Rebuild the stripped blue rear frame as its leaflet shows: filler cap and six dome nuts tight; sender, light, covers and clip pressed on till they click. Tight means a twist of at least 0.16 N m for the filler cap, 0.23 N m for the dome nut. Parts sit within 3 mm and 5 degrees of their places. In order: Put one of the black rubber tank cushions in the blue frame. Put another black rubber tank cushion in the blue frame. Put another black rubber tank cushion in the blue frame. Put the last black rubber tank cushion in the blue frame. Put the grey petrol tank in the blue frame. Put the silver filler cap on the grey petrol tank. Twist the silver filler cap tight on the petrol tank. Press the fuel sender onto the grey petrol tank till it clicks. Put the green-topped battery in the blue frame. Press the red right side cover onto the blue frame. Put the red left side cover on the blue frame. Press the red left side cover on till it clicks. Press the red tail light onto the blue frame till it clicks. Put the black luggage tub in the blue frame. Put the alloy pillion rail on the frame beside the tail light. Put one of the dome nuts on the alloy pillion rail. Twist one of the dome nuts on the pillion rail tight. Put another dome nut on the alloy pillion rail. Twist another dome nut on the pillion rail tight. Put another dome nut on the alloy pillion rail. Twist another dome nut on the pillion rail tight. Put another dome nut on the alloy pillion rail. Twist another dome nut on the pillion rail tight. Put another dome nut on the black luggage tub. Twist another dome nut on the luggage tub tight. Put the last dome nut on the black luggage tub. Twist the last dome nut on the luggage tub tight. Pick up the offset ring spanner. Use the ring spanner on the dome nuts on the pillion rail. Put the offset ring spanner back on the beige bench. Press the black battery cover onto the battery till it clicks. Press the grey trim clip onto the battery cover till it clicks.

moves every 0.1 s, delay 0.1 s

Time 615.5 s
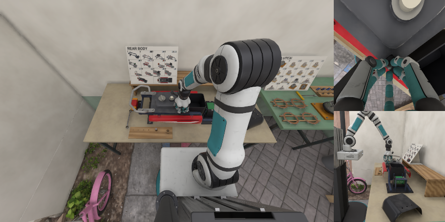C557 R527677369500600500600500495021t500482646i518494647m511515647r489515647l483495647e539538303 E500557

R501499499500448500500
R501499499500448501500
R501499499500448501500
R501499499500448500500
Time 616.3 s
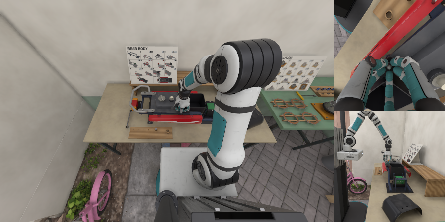C557 R528677369500600500507500600021t500482646i518494647m511515647r489515647l483494647e539538303 E500557

R501499499500448500500
R501499499500448500500
R501499499500448500500
R501499499500448500500
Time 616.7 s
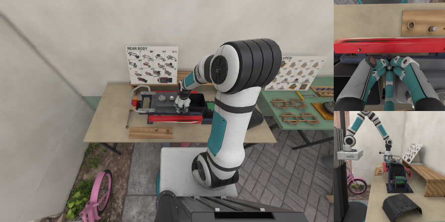C557 R527677369500600500429500570021t500482646i518494647m511515647r489515647l483494647e539538303 E500557

R501499499500448500500
R501499499500448500500
R501499499500448500500
R501499499500448500500
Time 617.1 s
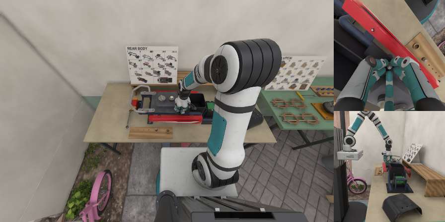C557 R528677369500600500401500511021t500482646i518494647m511515647r489515647l483494647e539538303 E500557

R501499499500448500500
R501499499500448500500
R501499499500448500500
R501500499500448500500
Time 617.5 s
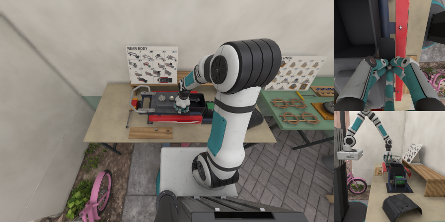C557 R528677369500600500421500438021t500482646i518494647m511515647r489515647l483494647e539538303 E500557

R501502499500448501500
R501503499500454501500
R501501499500473500500
hold
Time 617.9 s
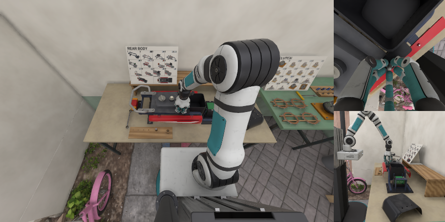C557 R527678369500600500483500401021t500482646i518494647m511515647r489515647l483494647e539538303 E500557

hold
hold
Rt500502500i497501499m498498499r502497499l502501500
Rt500504500i494502499m496496499r503495499l505502500
Rt500504500m497496500r503496500
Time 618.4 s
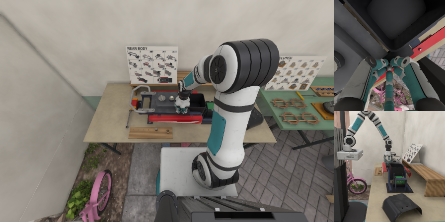C557 R527678369500600500491500400020t500482646i517494647m511515647r489514647l483495647e539538303 E500557

Rt500504500i495502500m497496500r503496500l505502500
Rt500504500i496502500m497496500r503496500l505502500
Rt500505500i500501500m500499500r500500499l501500500
Rt500503498i495502497m497495497r504495497l506502496
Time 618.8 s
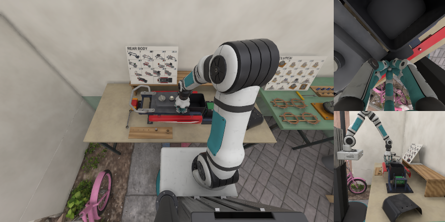C557 R527678369500600500491500400011t500487647i512496648m508511648r492511648l488496648e539538303 E500557

Rt500506495i489503492m493490492r507490492l512504492
Rt500510493i484505489m490486489r510486489l517505489
Ri485504491m490487490r509487490l516505490
R501499499501506500500m491489491r509488491
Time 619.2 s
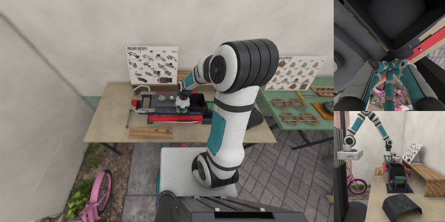C557 R527678369500600499491500400008t500488646i511496646m507509646r493510646l489496647e539538303 E500557

R501499499501525500500t500509495r508488492
R501498499500543500500
R501499500500551500500
R501499500500552500500
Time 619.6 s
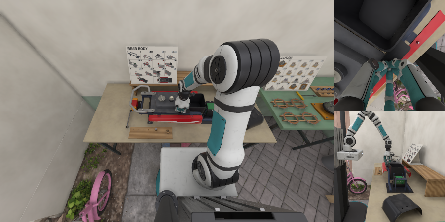C557 R528678369500600500450500414008t500488646i511495646m508509646r493510646l489496647e539538303 E500557

R501498499500552500500i487506491m489490492r507486491
R501499499500552500500
R500499499501552500500
R500499499501552500500
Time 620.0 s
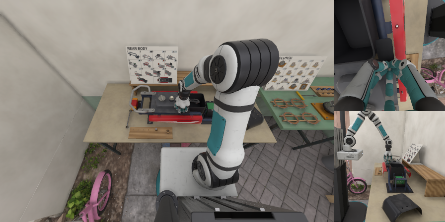C557 R528678369500600500407500464008t500489646i511495646m508509646r493510646l489496646e539538303 E500557

R501499499500552500500
R501499499500553500500
R500499499500553500500i487507491m488491491
R500499499500552501500
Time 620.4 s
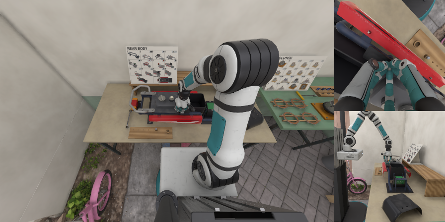C557 R528678369501600500408501539008t500488646i511495646m508509646r493510646l489496647e539538303 E500557

R501499499500552501500
R501499500500552500500
R500499500500552500500
R500499499500552500500
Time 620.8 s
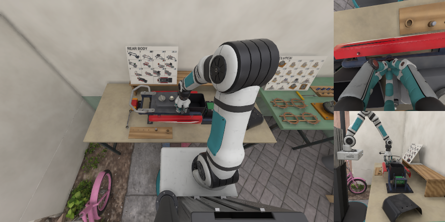C557 R527678369500600500461500592008t500488646i511496646m507509646r493510646l489496647e539538304 E500557

R501499499501552500500
R501499500500552500500
R501498500500553500500
R501499499500553500500
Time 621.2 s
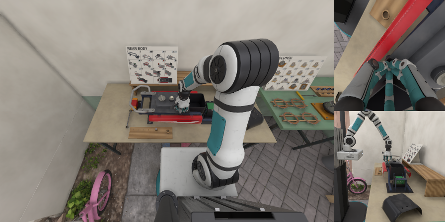C557 R527678369500600500536500593008t500488646i511496646m507509646r493510646l489496647e539538304 E500557

R501499499501552500500
R501499499501552500500i488506493m489491492l515507490
R501499499501552500500
R501499499500552500500
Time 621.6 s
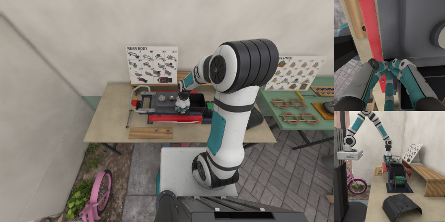C557 R528678369500600500591500542008t500488646i511496646m507509646r493510646l489496647e539538304 E500557

R501499500500552500500
R501499500500552500500
R501499499501552500500
R501499499501553500500
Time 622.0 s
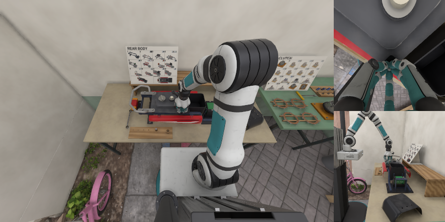C557 R527678369500600499591499458008t500489646i510496646m507510646r492510646l488497647e539538304 E500557

R501499499501552500500
R501499499500544500500
R501499499500525500500
hold
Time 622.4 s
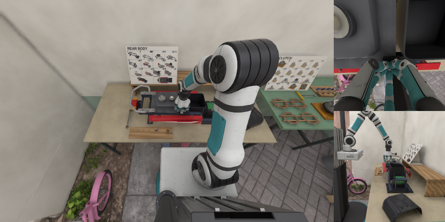C557 R527678369500600500548500412008t500489646i511496646m507510646r492510646l488497647e539538304 E500557

hold
R501498499t500507496i489505493m490492493r506488493l514505491
Rt500503498i495502497m496497497r503495497l506502496
R501497499500499500500t500499500i501500500m501500500r500500499l499500500
Rr500500499
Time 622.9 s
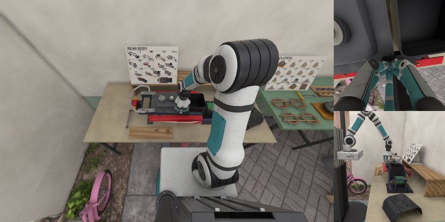C557 R528678369500600500542500409009t500488646i511496646m507510646r492510647l488497647e539538303 E500557

R501497499500499500500m500501500r500500499
R501497499500495500500t500499500i500500499r499500500l500500499
R501497499500478501500t500498499i502499499m501502499r499502500l498499499
R501498499500459501500t500497500i503499500m502502500r498503500l497499500
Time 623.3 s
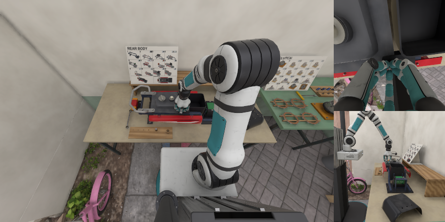C557 R528677369500600500549500413012t500487646i512496646m508511647r491512646l487496647e539538303 E500557

R501499499500450500500t500497500i504499500m502503500l496499500
R501500499500448500500i503499501
R500500499500448500500t500498500l499499500
R501499499500448500500t500499500m501501500
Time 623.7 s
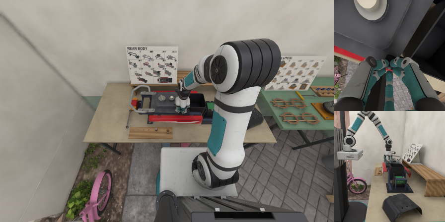C557 R527677369500600500591500458018t500484646i516495646m510514646r490514646l483495646e539538303 E500557

R501499499500448500500t500499501
R501499499500448501500i501500500
R501499499500448501500
R501499499500448500500
